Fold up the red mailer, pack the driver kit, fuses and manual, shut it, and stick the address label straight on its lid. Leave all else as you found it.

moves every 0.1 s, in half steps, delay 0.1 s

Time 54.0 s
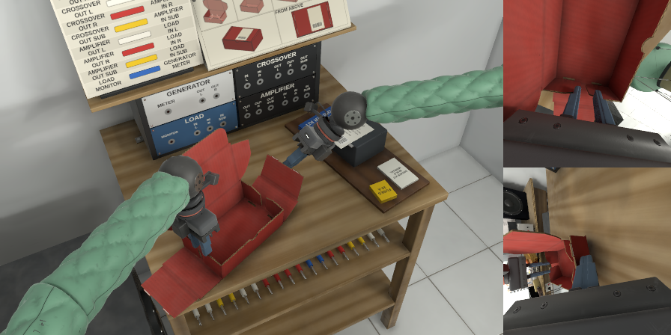C547 R510726455427566484550569553000e675671458 L465731402507600494572491432024e426648287

R462472460537516493500
R466486461540514490530
R465498463536514495500
R463512462529514503540e440522511
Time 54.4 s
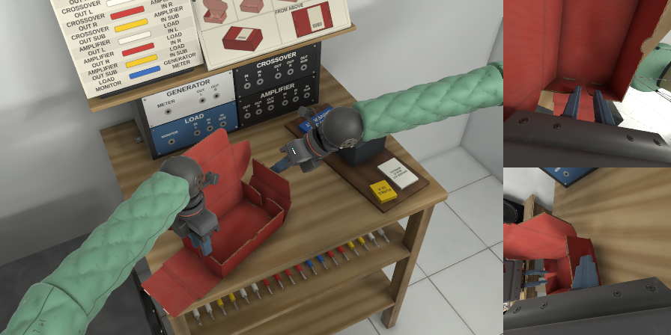C547 R503721448429569510559552563008e668667461 L465731402507600494572491432024e426648287

R461524462517510506539e443532508
R460532459507504503523e440532507
R466532466505500498500e442522506
R473526475510500491495e442512506
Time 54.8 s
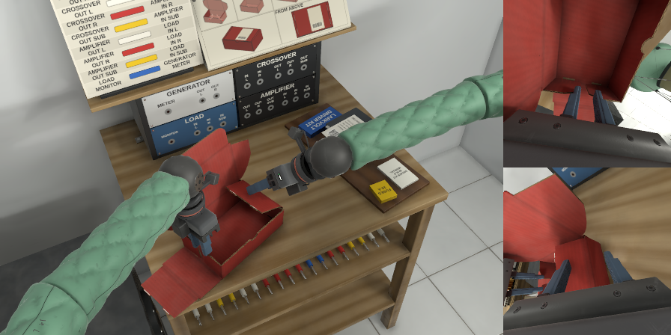C547 R495727440428566521561547564062e656672462 L465731402507600494572491432024e426648287

R485526490520500482500e442500506
R494532498528500472484
R502530507534500466500
R506528511538500461487
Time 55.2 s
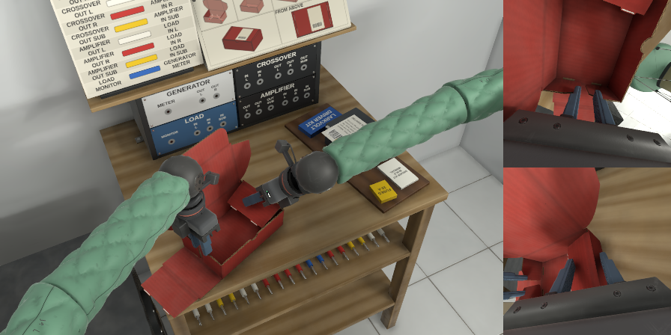C547 R493733438437571532566527570047e645672463 L465731402507600494572491432024e426648287

R509524516542500458500e416474500
R507524520542502458500e416472500
R507512515530502471500e439480498
R506502507515502484466e468492501
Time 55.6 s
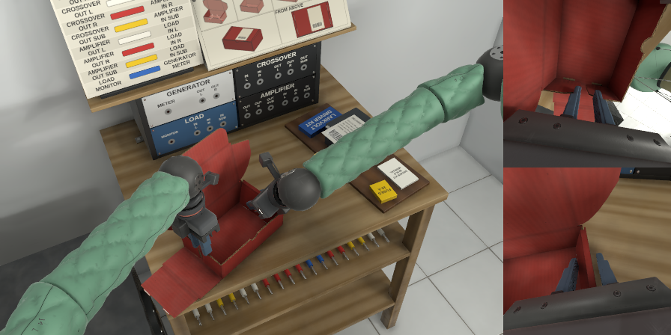C547 R494738442457573553568488572034e630666463 L465731402507600494572491432024e426647287

L500520496
hold
R502500501
R502502501504502495500
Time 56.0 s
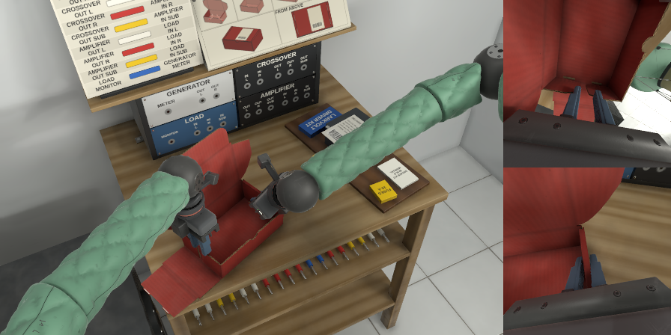C547 R495737442458573553567486573012e629665463 L465731402506600494572491432024e426648287

R500502500500502500500
R500504500494504504500
R500506500491504507500
R498504499490504509500
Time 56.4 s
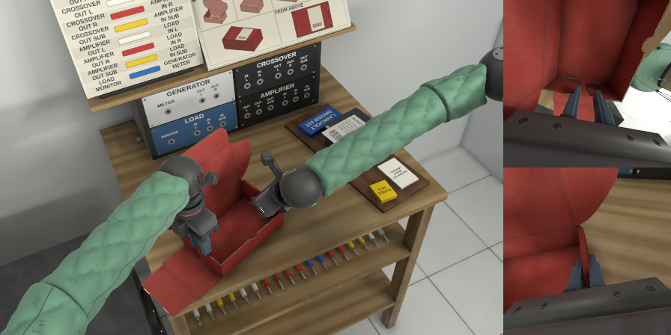C547 R495738442454574549568494573009e632666463 L465731402506600494572491432024e426648287

R499502497494502504500
hold
hold
R498512499498498499508e492504499 L500522494495500496497
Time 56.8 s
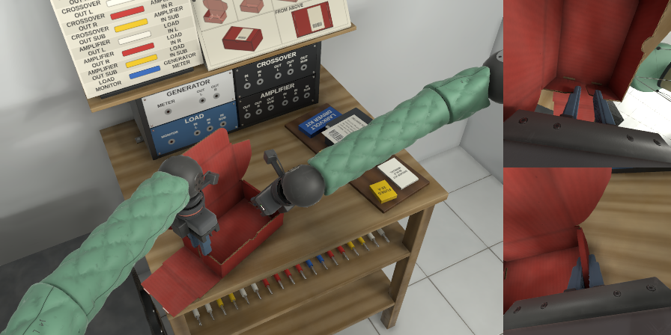C547 R495738442452574547569499572008e634669463 L465731402507600494572491432024e426648287

R499524497e492510499 L502520494492500493500
R500534500e490516498 L502520494494500493500
R500540500 L502518494497500497497
R498532499500500500508
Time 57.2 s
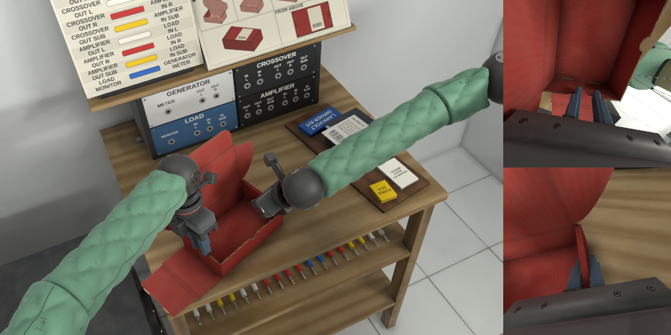C547 R495740442452575546569500572010e634669463 L465732402510599490572486432017e426649288

R498530499501498503500 L501516496
R497528501
hold
hold
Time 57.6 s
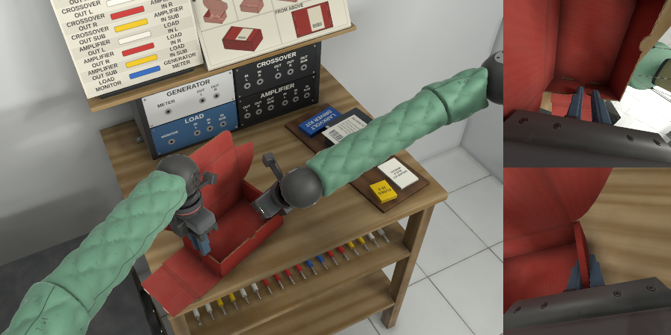C547 R495742442454577545569500572010e633669463 L465732402510599490572486432016e426649289

hold
hold
hold
R495514502506498507490 L504498495e501496503
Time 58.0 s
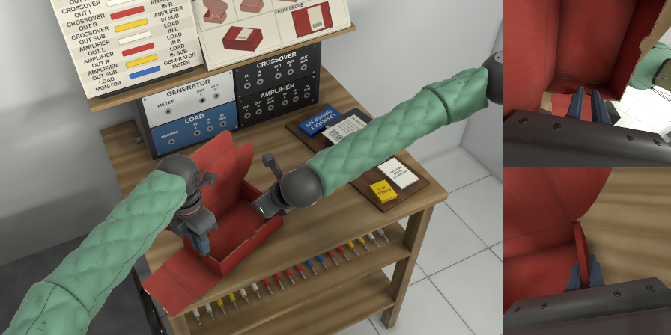C547 R495742442454577545569499572009e633669463 L465732402510599490572486432016e426650289

R495504502 L507478492503500503496
R495502502 L507460488522500521500
L497448480537496538483
R498500499 L475444454530478528500e484454430
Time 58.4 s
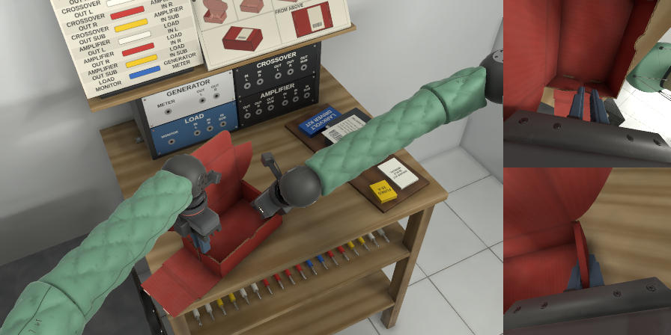C547 R494742442453577544568499573009e633668463 L466727401499600500573500431001e426645286

L450454434510456506500e481478422
L436474431501438492500e481500426
R498506499501502503500 L437498442498432489500e485510443
R500506500500502506500 L448518457497428490500
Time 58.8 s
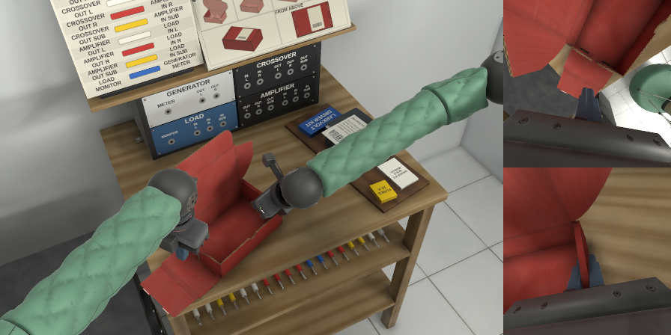C547 R494741442453576545569499573009e634669463 L456720388493600506592509461000e422638269

R500504500498502510500 L459528472498428493500
R502504501496502511500 L466534476498426495500e495524492
R500504500496500511500 L464534478498424495500e496522494
R500504500498500510500 L462534477500424496500e495522490
